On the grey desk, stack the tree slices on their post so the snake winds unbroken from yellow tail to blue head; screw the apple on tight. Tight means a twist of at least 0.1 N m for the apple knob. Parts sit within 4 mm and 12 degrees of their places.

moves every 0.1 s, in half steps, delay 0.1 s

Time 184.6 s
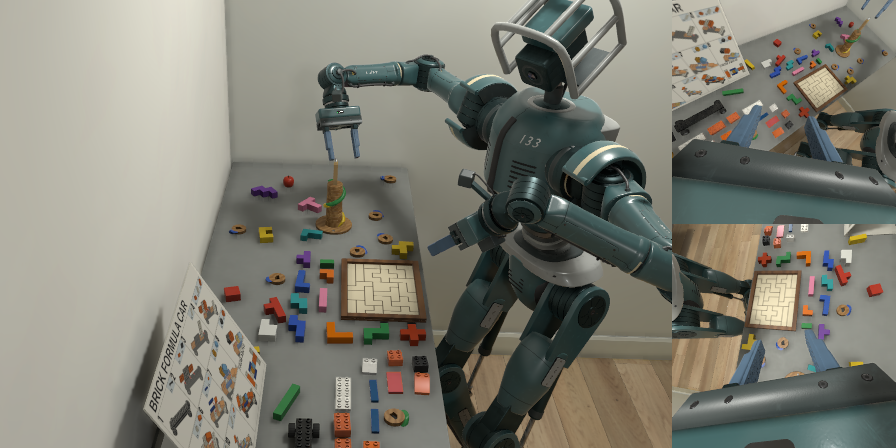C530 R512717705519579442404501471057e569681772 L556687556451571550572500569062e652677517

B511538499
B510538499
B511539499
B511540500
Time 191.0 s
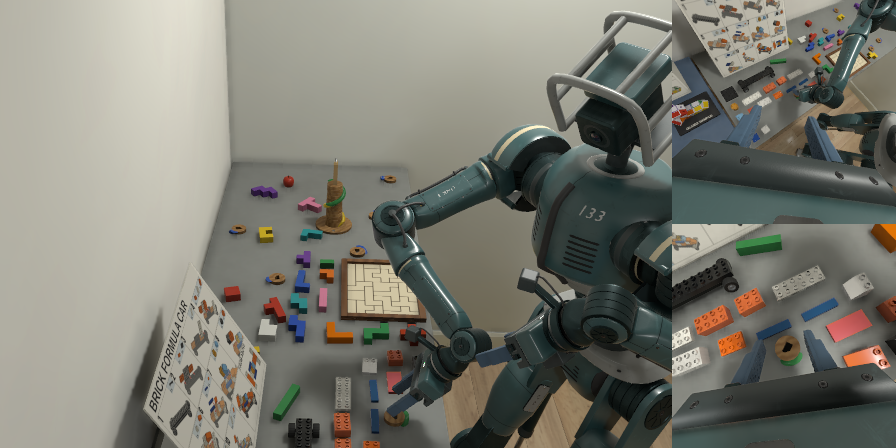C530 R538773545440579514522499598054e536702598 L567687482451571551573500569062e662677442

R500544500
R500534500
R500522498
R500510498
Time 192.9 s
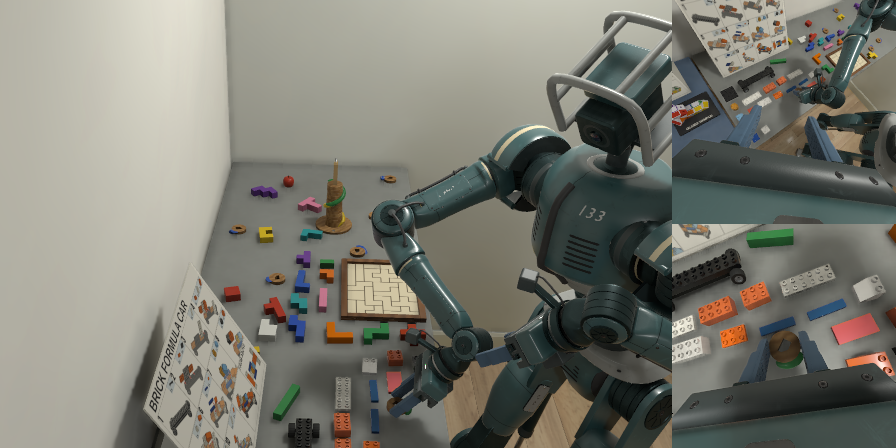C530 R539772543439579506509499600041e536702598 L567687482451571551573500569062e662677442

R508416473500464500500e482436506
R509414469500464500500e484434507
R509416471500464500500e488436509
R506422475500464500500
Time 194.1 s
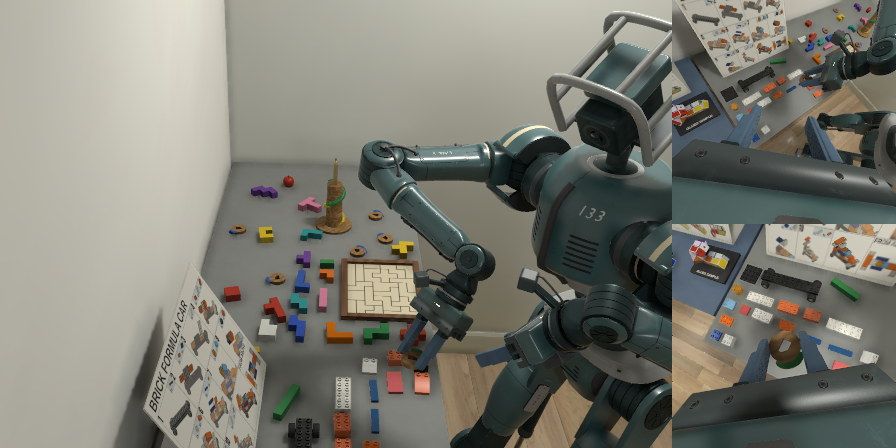C530 R542737533449579466444499583041e528674611 L567687482451571551573500569062e662677442

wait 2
B499498500
B497495500
B496491500
B494487500
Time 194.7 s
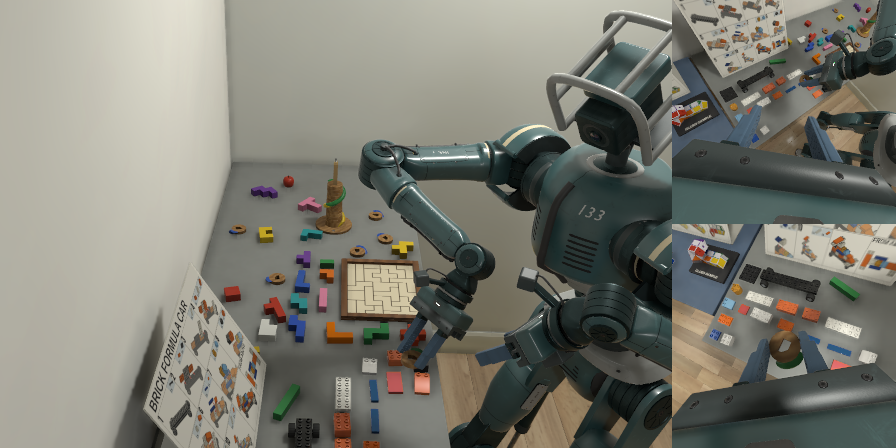C530 R543737534449579466444499583041e529674612 L567688484451571551573500569062e662677443

B492484501
B491481501
B489478501
B488475501
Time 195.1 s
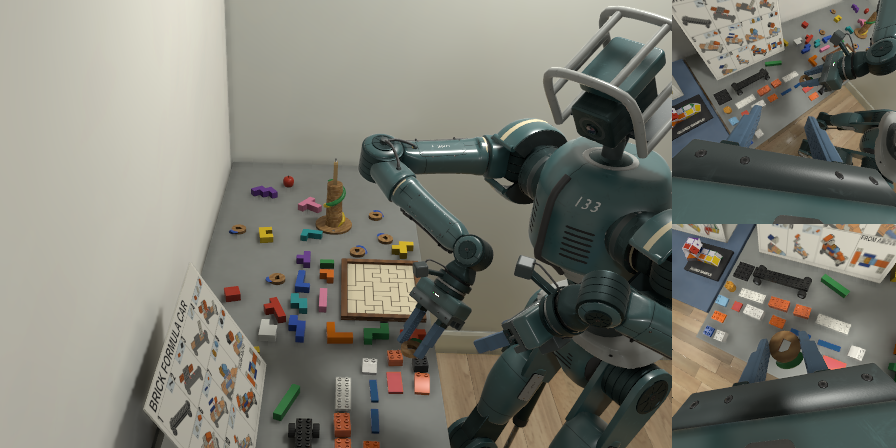C530 R543737542449579466444499583041e529674619 L567688492451571551573500569062e663677451

B487472501
B486470501
B484468501
B483466501
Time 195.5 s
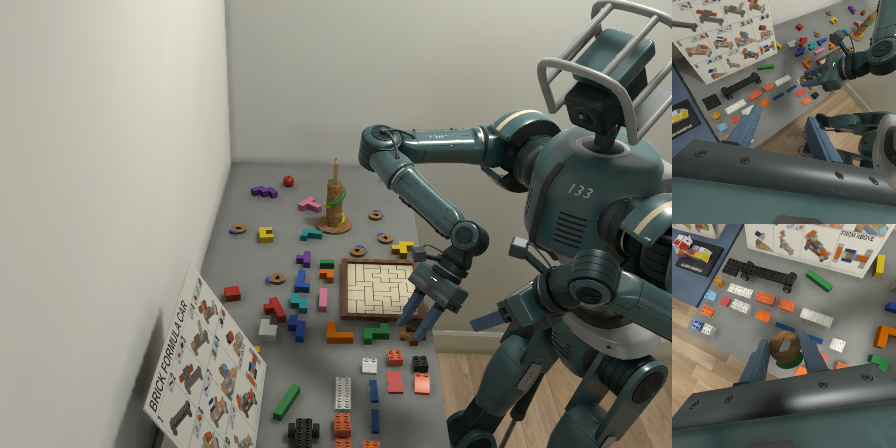C530 R543737556449579466444499583041e529674632 L568688506451571551572500569062e663677464

B483465501
B482463501
R500500500 B481462501
B481462501
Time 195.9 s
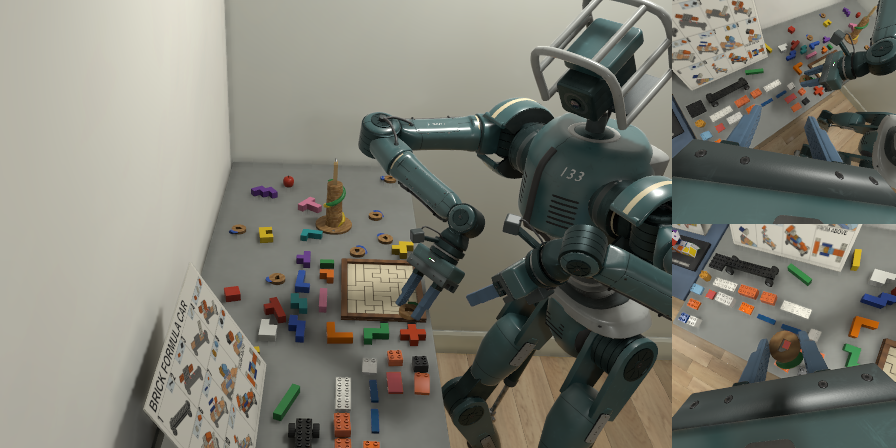C530 R544737573449579466443499582041e529674649 L568688523451571551572500569062e664677481

B481461501
B482462501
B482462501
B482463502
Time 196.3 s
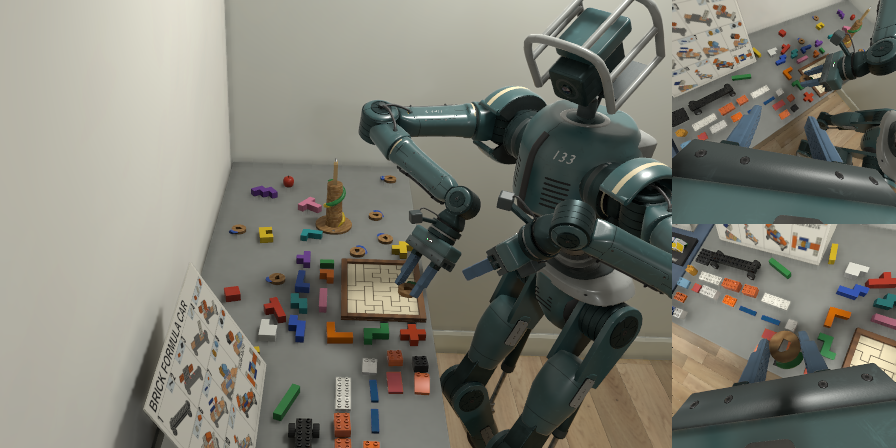C530 R545737592449579465443499582041e530674667 L569687542451571550572500570062e665677500

B482464502
B483465501
B485467501
B486470501
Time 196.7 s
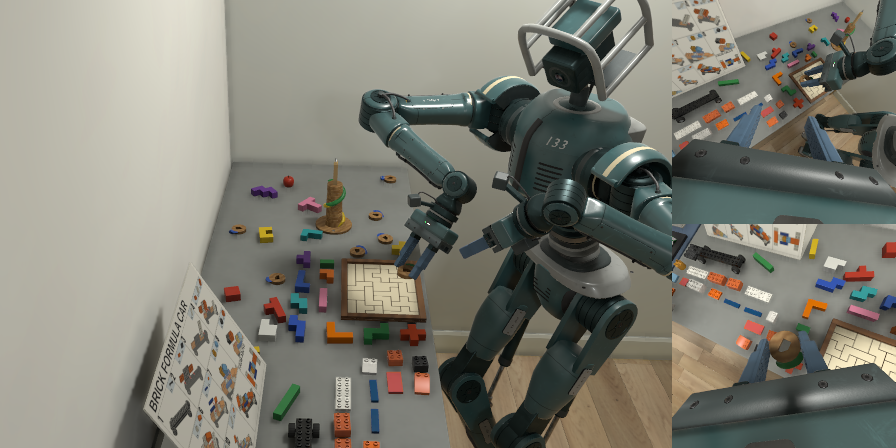C530 R545737609449579465443499582041e530674685 L570687559451571550572500570062e666677518

B486472501
B487474501
B489477501
B491481500
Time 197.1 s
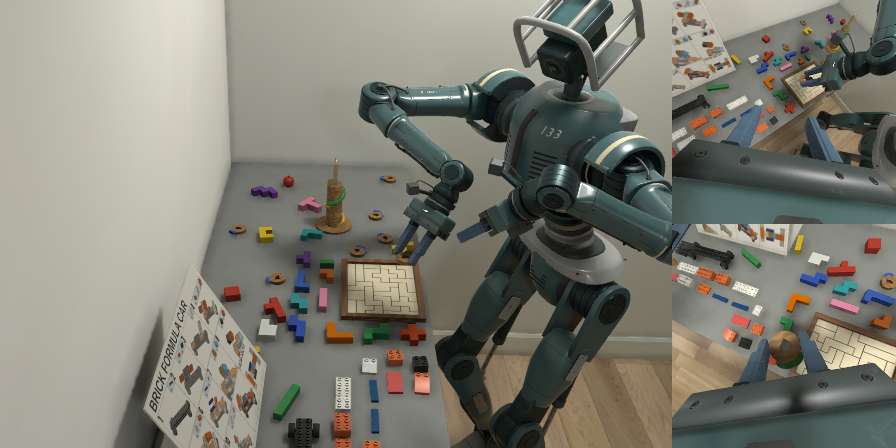C530 R546737622449579465442499582041e530674698 L571687572450571550571501570062e667677532

B492484500
B493487500
B495491500
B497494500
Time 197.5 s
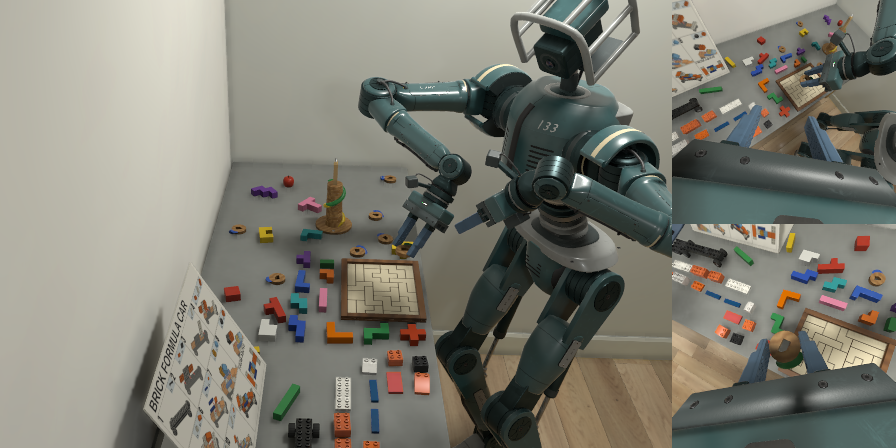C530 R546737629449579465442499582041e530674706 L571687580450571550571501570062e667677540

hold
hold
hold
R492490506500492500490
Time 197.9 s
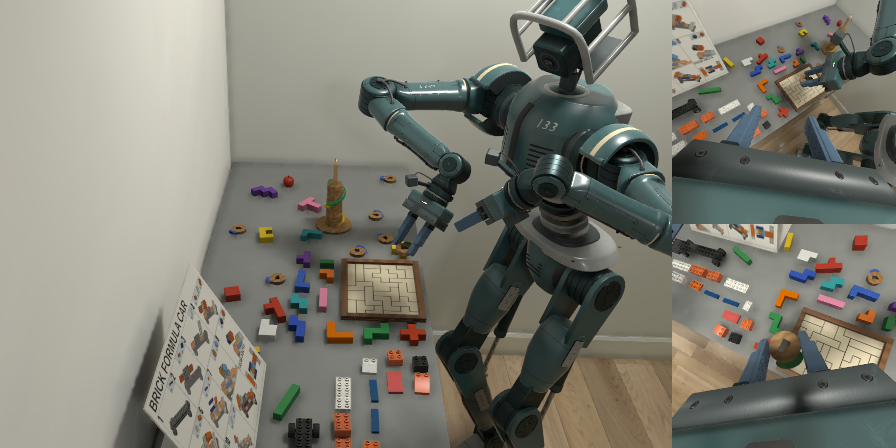C530 R546737630449579465442499582041e530674708 L571687580450571550571500570062e667677542

R481476518500484500500
R465458537500478500500
R452444555500472500500
R448440566500472498500e513460640
